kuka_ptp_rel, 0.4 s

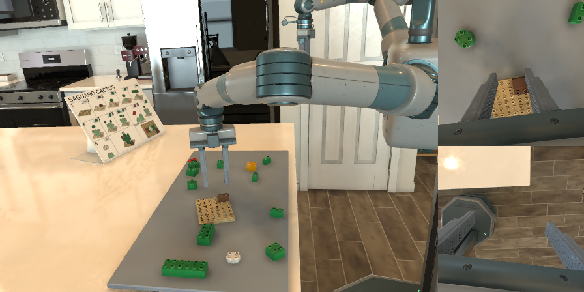R joints -12 127 24 116 -54 81 -145, 447 -402 277, 0 0 -100, 0 -100 0, 128. L joints 114 52 -122 104 -79 74 -18, 589 346 65, 0 0 -100, -90 -43 0, 49. Torso joints 711. Base. Camera 199 1246 537, 36 -87 -35, -93 -36 -7

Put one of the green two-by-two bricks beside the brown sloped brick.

R: PTP_REL {A1 0.20, A2 -0.05, A3 -0.02, A4 0.16, A5 0.01, A6 0.05, A7 0.10}
L: PTP_REL {A1 -4.83, A2 -10.90, A3 4.45, A4 -13.26, A5 2.81, A6 1.02, A7 -14.74}
